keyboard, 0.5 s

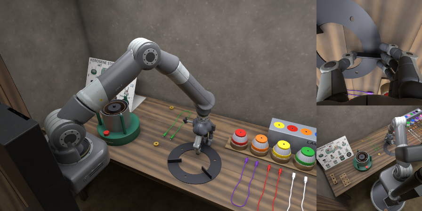R 152 938 921, -3 100 -5, 49 6 87, 64, tips 0 -46 176, 30 35 178, 0 42 178, -30 35 178. Base. Camera 1764, -5 58 81, 100 8 0

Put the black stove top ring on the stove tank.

> a1 r21 w2 x15 middle 0 -2 0 ring 0 -2 0
